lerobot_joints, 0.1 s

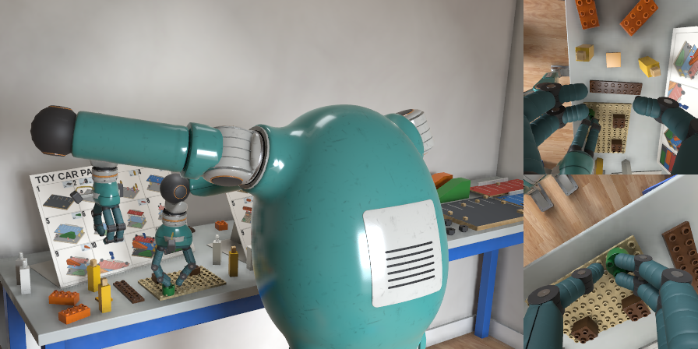R joints 89 -8 -75 63 67 -84 24, 349 222 43, 1 3 -100, 43 90 3, 11, tips 0 -16 145, 12 12 144, -12 12 144. L joints 78 95 -72 118 -87 74 44, 398 371 158, 1 1 -100, 100 4 1, 43, tips 0 30 129, 12 -30 130, -12 -29 131. Torso joints 455. Base. Camera -1074 863 714, 82 -51 -25, -53 -85 3
{"right_j1.pos": 89.5, "right_j2.pos": -8.3, "right_j3.pos": -74.6, "right_j4.pos": 62.6, "right_j5.pos": 67.5, "right_j6.pos": -84.2, "right_j7.pos": 23.9, "right_grip.pos": 9, "right_thumb_x.pos": 0.0, "right_thumb_y.pos": -16.1, "right_thumb_z.pos": 145.3, "right_index_x.pos": 11.5, "right_index_y.pos": 12.2, "right_index_z.pos": 144.1, "right_middle_x.pos": -11.5, "right_middle_y.pos": 12.0, "right_middle_z.pos": 144.0, "left_j1.pos": 77.5, "left_j2.pos": 95.0, "left_j3.pos": -72.2, "left_j4.pos": 117.7, "left_j5.pos": -86.9, "left_j6.pos": 73.7, "left_j7.pos": 43.9, "left_grip.pos": 34, "left_thumb_x.pos": 0.0, "left_thumb_y.pos": 30.4, "left_thumb_z.pos": 129.4, "left_index_x.pos": 11.5, "left_index_y.pos": -29.6, "left_index_z.pos": 130.4, "left_middle_x.pos": -11.5, "left_middle_y.pos": -29.3, "left_middle_z.pos": 130.5, "t1.pos": 455.5, "forward.pos": 0.0, "left.pos": 0.0, "turn_left.pos": 0.0}

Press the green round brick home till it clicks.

{"right_j1.pos": 89.8, "right_j2.pos": -8.7, "right_j3.pos": -74.6, "right_j4.pos": 61.7, "right_j5.pos": 68.2, "right_j6.pos": -85.8, "right_j7.pos": 23.6, "right_grip.pos": 15, "right_thumb_x.pos": 0.0, "right_thumb_y.pos": -16.4, "right_thumb_z.pos": 145.4, "right_index_x.pos": 11.5, "right_index_y.pos": 19.2, "right_index_z.pos": 149.5, "right_middle_x.pos": -11.5, "right_middle_y.pos": 19.5, "right_middle_z.pos": 149.4, "left_j1.pos": 77.9, "left_j2.pos": 95.5, "left_j3.pos": -71.9, "left_j4.pos": 117.8, "left_j5.pos": -86.6, "left_j6.pos": 73.9, "left_j7.pos": 43.8, "left_grip.pos": 34, "left_thumb_x.pos": 0.0, "left_thumb_y.pos": 30.5, "left_thumb_z.pos": 129.1, "left_index_x.pos": 11.5, "left_index_y.pos": -29.9, "left_index_z.pos": 130.5, "left_middle_x.pos": -11.5, "left_middle_y.pos": -29.5, "left_middle_z.pos": 130.5, "t1.pos": 454.0, "forward.pos": -0.1, "left.pos": 0.0, "turn_left.pos": 0.0}
